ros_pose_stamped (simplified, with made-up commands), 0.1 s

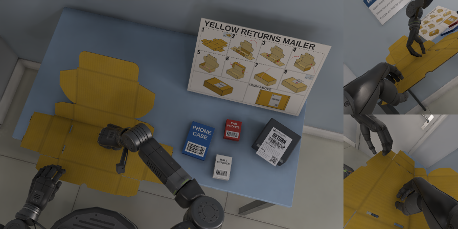R 446 -59 806, 0 0 -100, 9 100 0, 8, tips 15 35 125, 21 59 125, 4 59 125, -12 59 122, -28 61 110. L 299 85 799, 61 -7 -79, -78 10 -62, 37, tips 15 -21 125, 21 -72 125, 4 -73 125, -12 -73 122, -28 -75 110. Base. Camera 189 -330 2082, 31 7 -95, 24 -97 1
right_pose: {position: {x: 0.4464, y: -0.0594, z: 0.8059}, orientation: {x: 0.045, y: 0.999, z: 0.001, w: 0.001}}
right_gripper: {position: 0.0081}
right_thumb: {thumb_x: 0.0151, thumb_y: 0.0355, thumb_z: 0.1246}
right_index: {index_x: 0.0208, index_y: 0.0586, index_z: 0.1254}
right_middle: {middle_x: 0.0038, middle_y: 0.0586, middle_z: 0.1253}
right_ring: {ring_x: -0.0125, ring_y: 0.0589, ring_z: 0.1218}
right_little: {little_x: -0.0279, little_y: 0.0610, little_z: 0.1096}
left_pose: {position: {x: 0.2989, y: 0.0847, z: 0.7987}, orientation: {x: -0.624, y: 0.710, z: -0.242, w: 0.219}}
left_gripper: {position: 0.0367}
left_thumb: {thumb_x: 0.0148, thumb_y: -0.0209, thumb_z: 0.1247}
left_index: {index_x: 0.0210, index_y: -0.0725, index_z: 0.1253}
left_middle: {middle_x: 0.0041, middle_y: -0.0726, middle_z: 0.1251}
left_ring: {ring_x: -0.0123, ring_y: -0.0734, ring_z: 0.1217}
left_little: {little_x: -0.0276, little_y: -0.0750, little_z: 0.1096}
base: {forward: 0.0000, left: 0.0000, turn_left: 0.000}

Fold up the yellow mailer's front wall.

right_pose: {position: {x: 0.4477, y: -0.0609, z: 0.8045}, orientation: {x: 0.051, y: 0.999, z: 0.001, w: 0.001}}
right_gripper: {position: 0.0348}
right_thumb: {thumb_x: 0.0151, thumb_y: 0.0187, thumb_z: 0.1246}
right_index: {index_x: 0.0208, index_y: 0.0748, index_z: 0.1254}
right_middle: {middle_x: 0.0038, middle_y: 0.0738, middle_z: 0.1253}
right_ring: {ring_x: -0.0125, ring_y: 0.0747, ring_z: 0.1218}
right_little: {little_x: -0.0278, little_y: 0.0741, little_z: 0.1096}
left_pose: {position: {x: 0.2939, y: 0.0825, z: 0.7934}, orientation: {x: -0.615, y: 0.718, z: -0.245, w: 0.215}}
left_gripper: {position: 0.0365}
left_thumb: {thumb_x: 0.0149, thumb_y: -0.0210, thumb_z: 0.1247}
left_index: {index_x: 0.0210, index_y: -0.0728, index_z: 0.1256}
left_middle: {middle_x: 0.0041, middle_y: -0.0719, middle_z: 0.1245}
left_little: {little_x: -0.0275, little_y: -0.0750, little_z: 0.1096}
base: {forward: -0.0001, left: 0.0000, turn_left: 0.000}
